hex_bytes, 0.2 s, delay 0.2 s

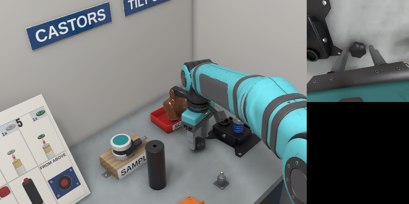R 93 687 806, 0 100 0, -63 0 -77, 60. Camera 722, -4 56 83, 100 7 0

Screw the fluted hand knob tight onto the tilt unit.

800800800800800800739
